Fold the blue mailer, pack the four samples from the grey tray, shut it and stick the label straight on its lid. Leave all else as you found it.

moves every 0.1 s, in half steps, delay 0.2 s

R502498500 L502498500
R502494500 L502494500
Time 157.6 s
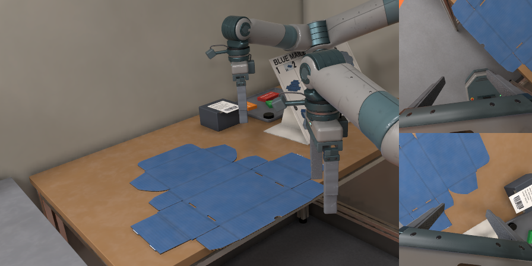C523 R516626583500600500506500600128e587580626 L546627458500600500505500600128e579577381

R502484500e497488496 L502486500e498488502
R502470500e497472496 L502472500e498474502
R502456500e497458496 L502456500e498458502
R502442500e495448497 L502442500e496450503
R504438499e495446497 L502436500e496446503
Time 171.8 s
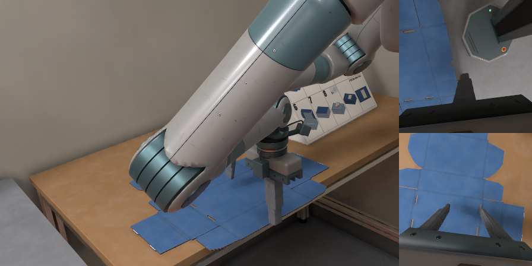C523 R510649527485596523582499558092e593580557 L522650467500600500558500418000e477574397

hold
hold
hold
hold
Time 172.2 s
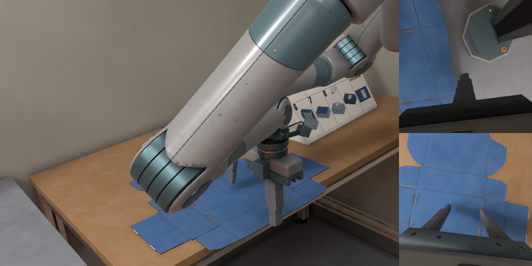C523 R510649527484596522582500558090e593581557 L522650467500600500558500418000e477574397

hold
R504498499
R504496499
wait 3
R500510500 L499512504
R500520500 L495528509
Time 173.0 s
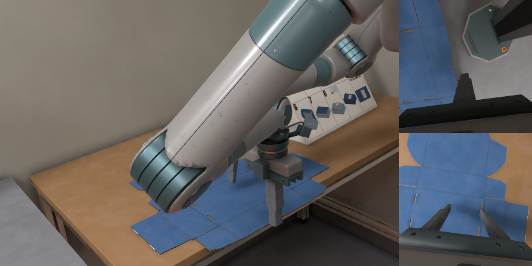C523 R511649527484596522582500558090e593580557 L522650467500600500558500418000e477574397

R502530500 L492540513502502500500
R502532500500502500500 L492540513
R502532500 L493528509
R500530500 L497514507
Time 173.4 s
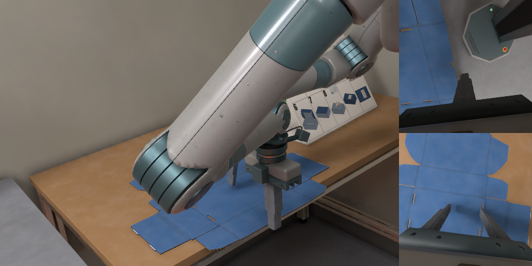C523 R510652527484596522582500558090e594582556 L521655469500600500557500418000e479575397

L490502518
R502518502 L482498529
L480498529
R502518502500500500500 L488498516
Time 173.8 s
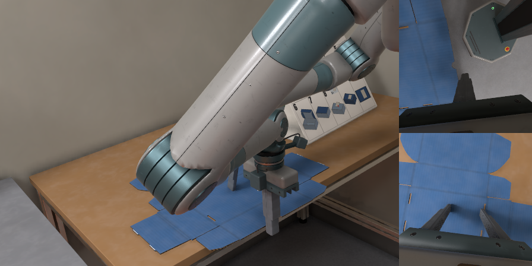C523 R510655527484596523582500557090e594582555 L520658470500600500557500418000e479575398

L493490509507500505500
L493480509516500512500
L493468509525500517500
L494462511531500522500
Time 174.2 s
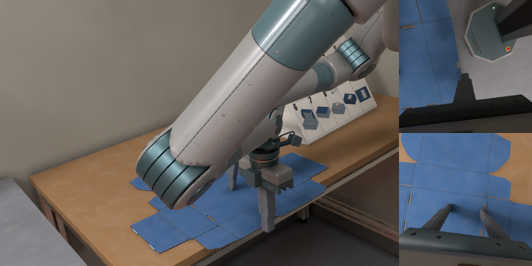C523 R510655528484596523582500557090e594582555 L518657473499600501557501418000e478575399

L492458513534500523500
L490454518534498523500
L487454524530500514500
L484456529525500502500
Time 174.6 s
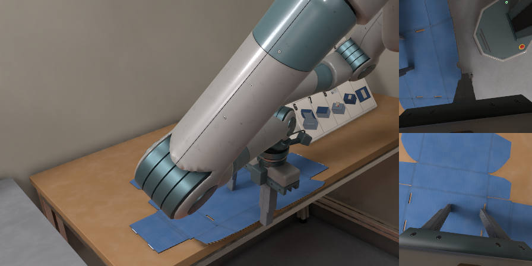C523 R510655528484596523582500557090e594582555 L517652474489598515556519419000e479575394

L482460531519502493500
L477466538517502489500
L469474549516504484500
L460484560517504479500
